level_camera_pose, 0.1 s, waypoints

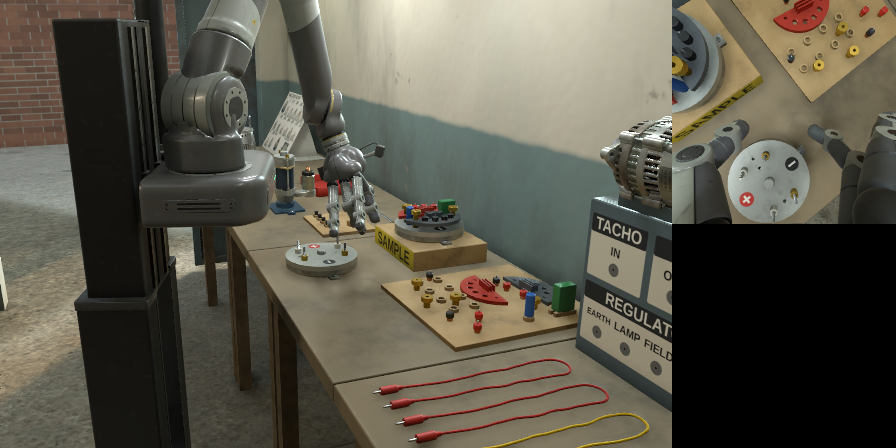R 65 420 1415, 35 92 -18, -35 -5 -94, 80, tips 0 -60 176, 30 121 160, 0 43 178, -30 125 157. Base. Camera 1353, 0 29 96, 100 1 0
R516605604535592482465495406080t500500500i500500500m500500500r500500500 B500500500

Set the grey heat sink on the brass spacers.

R529605599529594481455496411055t500513500i500504496m500485500
